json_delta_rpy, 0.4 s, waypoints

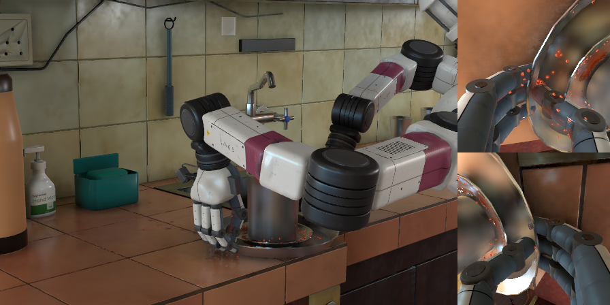R 426 268 189, 0 50 -86, 0 -86 -50, 0, tips 0 -7 144, 23 4 146, 0 9 146, -23 6 146. L 425 506 189, 0 -21 -98, 0 -98 21, 0, tips 0 7 144, 23 -5 147, 0 -9 147, -23 -4 147. Camera -530 1410 590, 71 -68 -18, -69 -73 1

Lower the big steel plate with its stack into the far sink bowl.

{"right": {"position": {"x": -0.8, "y": 1.2, "z": 14.3}, "rotation": {"roll": 0.2, "pitch": -0.1, "yaw": 0.0}, "thumb": {"thumb_x": 0.0, "thumb_y": 9.8, "thumb_z": -5.1}, "index": {"index_x": 0.0, "index_y": -6.2, "index_z": -3.2}, "middle": {"middle_x": 0.0, "middle_y": -9.2, "middle_z": -3.1}, "ring": {"ring_x": 0.0, "ring_y": -5.2, "ring_z": -2.3}}, "left": {"position": {"x": -0.4, "y": -0.4, "z": 14.7}, "rotation": {"roll": 0.0, "pitch": 0.0, "yaw": -0.1}, "thumb": {"thumb_x": 0.0, "thumb_y": -11.5, "thumb_z": -5.9}, "index": {"index_x": 0.0, "index_y": 8.1, "index_z": -4.1}, "middle": {"middle_x": 0.0, "middle_y": 10.3, "middle_z": -4.2}, "ring": {"ring_x": 0.0, "ring_y": 7.2, "ring_z": -3.2}}}
